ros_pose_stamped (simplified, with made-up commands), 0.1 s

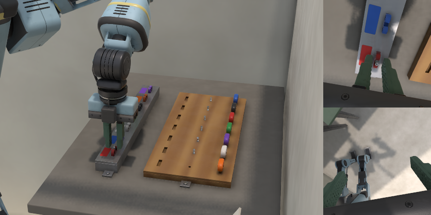R 331 -320 332, 0 0 -100, 0 -100 0, 110. L 424 265 58, 0 0 -100, 83 55 0, 18. Base. Camera 1327 -462 720, -64 63 -44, 70 72 1
right_pose: {position: {x: 0.3307, y: -0.3199, z: 0.3320}, orientation: {x: -1.000, y: 0.000, z: 0.000, w: 0.000}}
right_gripper: {position: 0.1100}
left_pose: {position: {x: 0.4237, y: 0.2648, z: 0.0583}, orientation: {x: -0.474, y: -0.881, z: 0.001, w: 0.002}}
left_gripper: {position: 0.0178}
base: {forward: 0.0000, left: 0.0000, turn_left: 0.000}

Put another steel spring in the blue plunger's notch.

left_pose: {position: {x: 0.4241, y: 0.2658, z: 0.0654}, orientation: {x: -0.473, y: -0.881, z: 0.001, w: 0.001}}
